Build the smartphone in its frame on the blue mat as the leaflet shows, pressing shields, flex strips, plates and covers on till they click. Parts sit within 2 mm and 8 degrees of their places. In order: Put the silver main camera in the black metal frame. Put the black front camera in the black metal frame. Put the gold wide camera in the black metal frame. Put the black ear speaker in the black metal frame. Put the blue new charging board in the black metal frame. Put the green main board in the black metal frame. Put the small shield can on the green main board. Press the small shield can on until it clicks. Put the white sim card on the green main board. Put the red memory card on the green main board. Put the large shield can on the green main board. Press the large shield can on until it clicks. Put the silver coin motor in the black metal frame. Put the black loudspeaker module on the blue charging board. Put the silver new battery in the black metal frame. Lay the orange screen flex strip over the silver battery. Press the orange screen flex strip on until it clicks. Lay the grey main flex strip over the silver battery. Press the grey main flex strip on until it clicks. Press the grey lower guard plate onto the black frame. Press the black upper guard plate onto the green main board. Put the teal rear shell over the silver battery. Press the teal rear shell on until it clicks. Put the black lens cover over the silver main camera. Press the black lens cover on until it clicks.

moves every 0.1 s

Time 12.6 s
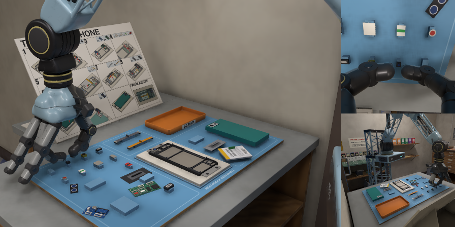C521 R442604446501600500433500426008t500483658i530622659m500514660r470622659e514453406

hold
hold
hold
R500504500
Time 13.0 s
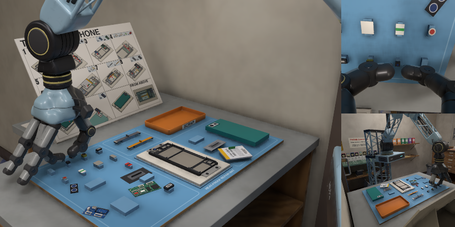C521 R442604446500600500433500426008t500483658i530622659m500514660r470622659e513453406

R500507500t500502499i500503497m500499500r500503497
R500506500t500505499m500495500
Rt500505500
Rt500504500m500495500
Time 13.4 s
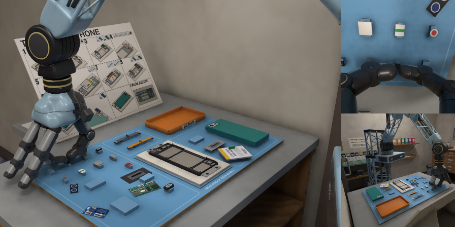C521 R442606446500600500433500426001t500486658i530621660m500511660r470621660e512454407

Rt500504500m500495500
Rt500500499i500503497m500498499r500503497
Ri500500499m500497497r500500499
Rt500500498i500498501r500498501
Rt500503498i500499501m500496498r500499501
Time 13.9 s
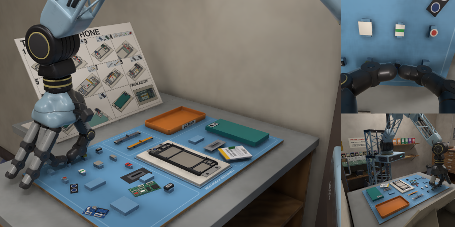C521 R442606446500600500433500426001t500486658i530617664m500510660r470617664e512454407

Ri500501500r500501500
hold
hold
R500497500t500503499i500497502r500497502
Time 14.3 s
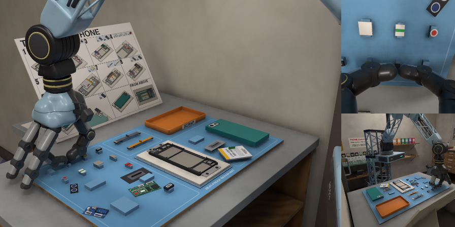C521 R442606446500600500433500426001t500486658i530617663m500510660r470617663e512454407

R501494500i500496503r500496503
R505491501i500495503r500495503
R511491503
R522492507i500497502r500497502
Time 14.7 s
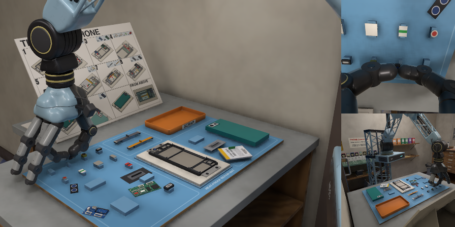C521 R444603447500600500433500426001t500486658i530612667m500510660r470612667e515452406

R533494511
R546495516
R555497518
R559497520
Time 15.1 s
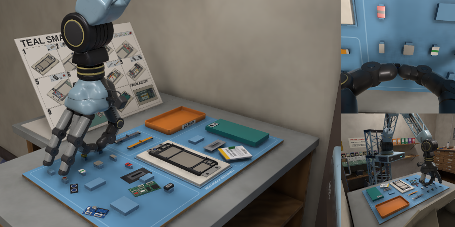C521 R462601453500600500433500426001t500486658i530610668m500510660r470610668e526446408

R560498520
R560500520
R559501519
R550502517
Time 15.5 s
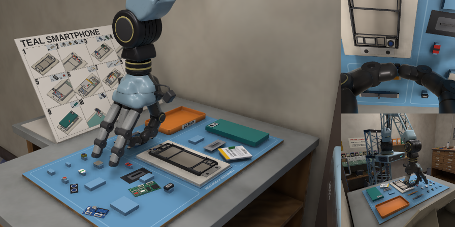C521 R487601461500600500433500426001t500486658i530610668m500510660r470610668e541441411

R540504514
R526507509
R516507505
R507505502
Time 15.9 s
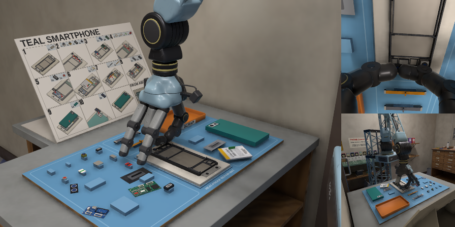C521 R499603465500600500433500426001t500486658i530610668m500510660r470610668e547441414

hold
R500500500
hold
hold
R500502500
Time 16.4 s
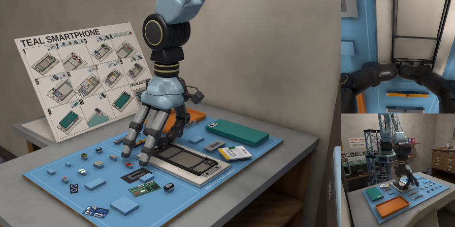C521 R500603465500600500433500426001t500486658i530610668m500510660r470610668e547442414

R500504500
hold
R500501500
hold
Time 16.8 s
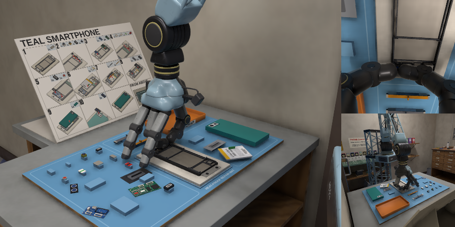C521 R500605465500600500433500426001t500486658i530610668m500510660r470610668e547442415

hold
Rt500501499m500498499
Rt500501500m500499500
Rt500499500m500501500
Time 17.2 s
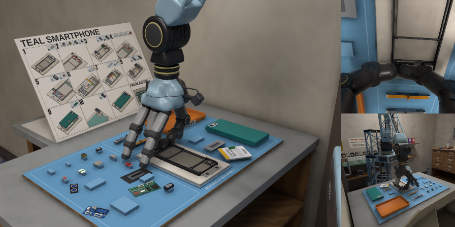C521 R500605465500600500433500426001t500486658i530610668m500510660r470610668e547442415

hold
Rt500498500m500502500
Rt500499500
R500498500
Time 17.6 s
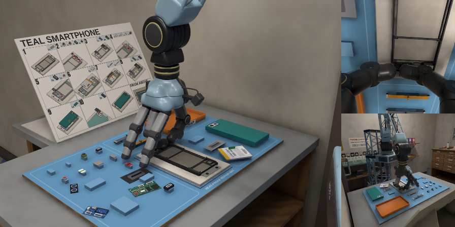C521 R500605465500600500433500426003t500485658i530610668m500512660r470610668e547442415

R500496500
R498493499500503500500t500498500i500505497m500503500r500505497
R494492498500507500500i500509493r500509493
R486493497500516500500i500510492r500510492
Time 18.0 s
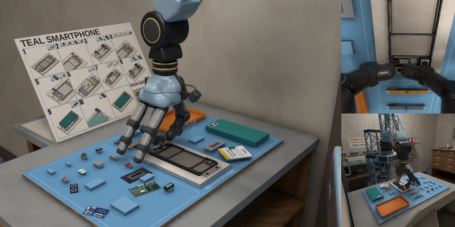C521 R498602465500600500427500431007t500484658i530616664m500514660r470616664e546441413

R476494495500528500500i500508493r500508493
R465496493500535499500i500506495r500506495
R455497490500537500500i500504497r500504497
R450499488500538500500
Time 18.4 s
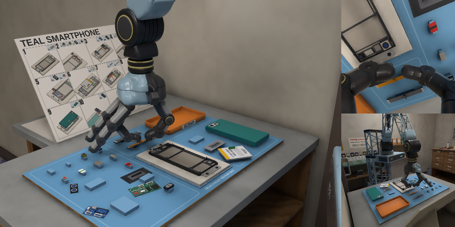C521 R483600462500600500403500476008t500483658i530625657m500515660r470625657e534441408

R449499488500538500500
R448501488500537500500
R448502489500537500500
R453503490500537500500
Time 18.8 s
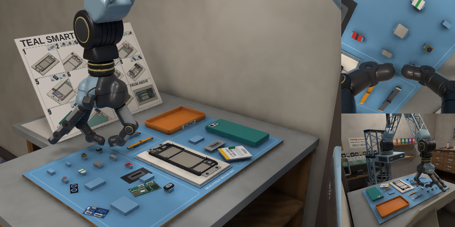C521 R461601457500600500405500531008t500483658i530625657m500515660r470625657e516446400

R461503491500537500500
R472505493500532501500
R482506496500522501500
R491506498500512500500
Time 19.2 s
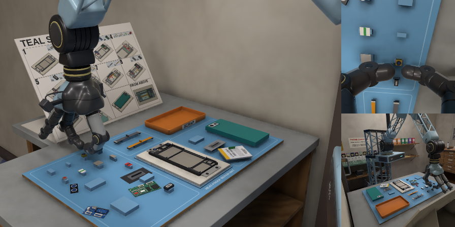C521 R450603454500600499425500566008t500483658i530625657m500515660r470625657e505451395

hold
hold
R500499500
hold
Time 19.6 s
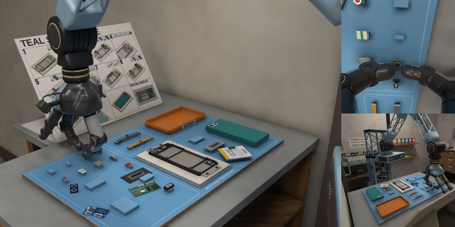C521 R450603454500600500426500567008t500483658i530625657m500515660r470625657e504451394

R500502500
R501506499
R501507499500499500500t500504500m500496500
Rt500505500m500495500
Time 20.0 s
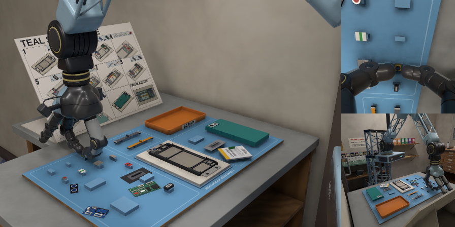C521 R450605454500600499426500567005t500485658i530625657m500513660r470625657e503452395

Rt500505500m500495500
R500500500t500505500m500495500
Rt500501498i500499501m500496497r500499501
Ri500496503r500496503
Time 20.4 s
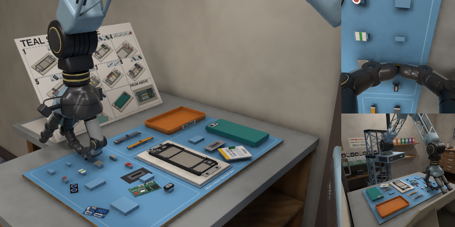C521 R450605454500600500425500567002t500486659i530624658m500512661r470624658e503452395

Ri500495504r500495504
Ri500495504m500497498r500495504
Ri500493506r500493506
hold
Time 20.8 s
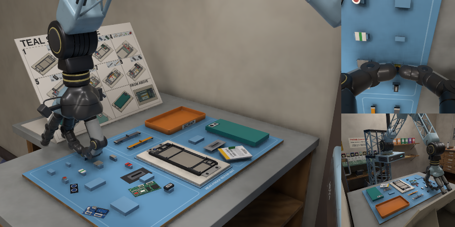C521 R450605454500600500425500567003t500485658i530617664m500511660r470617664e503452395

hold
R500497500i500501499r500501499
R501493500
R505487501
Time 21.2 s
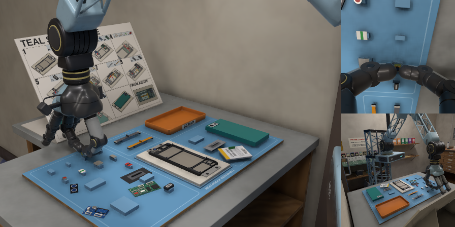C521 R450604454500600500425500567003t500485658i530614666m500511660r470614666e504452394

R511483501
R522484502501500501500
R533488504
R546492506501500501500
